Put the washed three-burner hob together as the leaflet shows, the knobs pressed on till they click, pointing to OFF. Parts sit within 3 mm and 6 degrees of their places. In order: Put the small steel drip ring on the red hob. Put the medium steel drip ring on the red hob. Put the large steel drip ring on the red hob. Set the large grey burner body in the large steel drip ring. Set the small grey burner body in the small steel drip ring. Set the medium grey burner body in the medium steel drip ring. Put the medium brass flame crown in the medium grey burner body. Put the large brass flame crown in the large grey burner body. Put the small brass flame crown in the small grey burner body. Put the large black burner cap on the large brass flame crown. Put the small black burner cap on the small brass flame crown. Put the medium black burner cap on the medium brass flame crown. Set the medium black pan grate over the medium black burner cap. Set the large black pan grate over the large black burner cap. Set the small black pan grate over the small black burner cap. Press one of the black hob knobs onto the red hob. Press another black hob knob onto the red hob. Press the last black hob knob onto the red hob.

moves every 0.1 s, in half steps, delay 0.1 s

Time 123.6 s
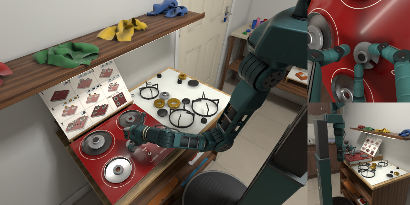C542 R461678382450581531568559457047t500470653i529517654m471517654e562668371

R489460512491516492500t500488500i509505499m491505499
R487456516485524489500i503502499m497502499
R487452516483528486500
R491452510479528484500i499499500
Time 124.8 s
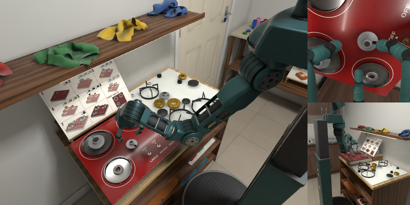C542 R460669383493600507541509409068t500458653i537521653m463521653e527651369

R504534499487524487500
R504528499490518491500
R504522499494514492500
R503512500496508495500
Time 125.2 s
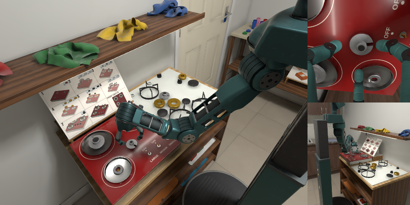C542 R461674383500600501530500405068t500458653i537521653m463521653e524649370

hold
hold
hold
R500500497500490500500
R502502496500482500500
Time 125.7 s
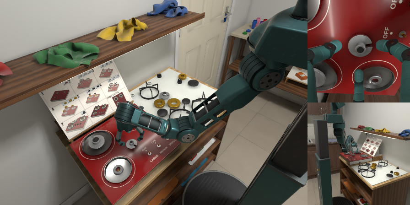C542 R461674383501600500532500405068t500458653i537521653m463521653e524649370

R502504493500478503500
R503506495500478503500
R502518496500486500500
R500532500
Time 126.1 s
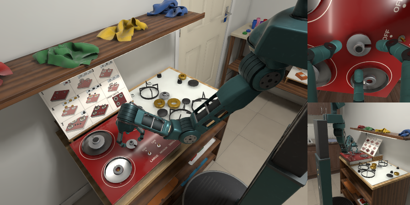C542 R462676382500600500545500410068t500458653i537521653m463521653e527651371

R500540500
R500538500
R500530500
R500520500
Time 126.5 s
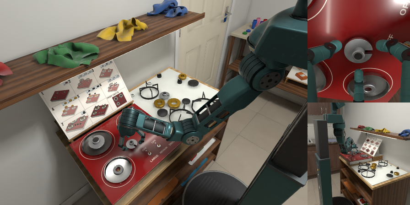C542 R462684382500600500545500410068t500458653i537521653m463521653e530653371

R500510500
R500506500
hold
hold
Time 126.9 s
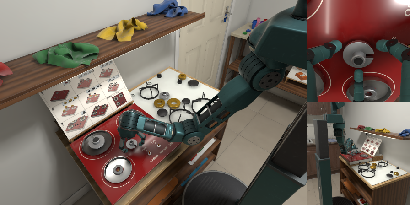C542 R462685382500600500544500410068t500458653i537521653m463521653e530654371

hold
Rt500506500i495497500m505497500
Rt500512500i490494500m510494500
Rt500513500i489494500m510494500
Rt500513500i489494500m511494500
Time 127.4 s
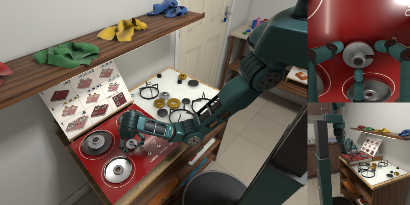C542 R462685382500600500544500410054t500466653i531518653m469518653e530654371

Rt500503499i497498499m503498499
Rt500506497i491495496m509495496
Rt500511495i486492494m514492494
Rt500512495i485491494m515492494
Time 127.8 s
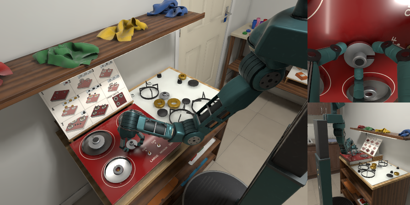C542 R462685382500600500544500410051t500467653i530517653m470517653e530654371

R500492500
R500476500
R494464492494504505500
R479460478486514511500
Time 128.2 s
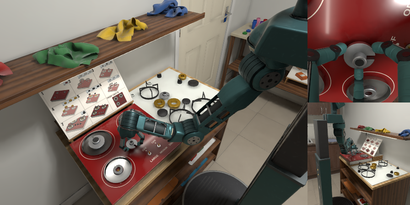C542 R461682381499600499544499410050t500468652i529517653m470517652e529653371

R464464463474526519500
R449470448465536524500
R444478445459544526500
R442480446458548525500
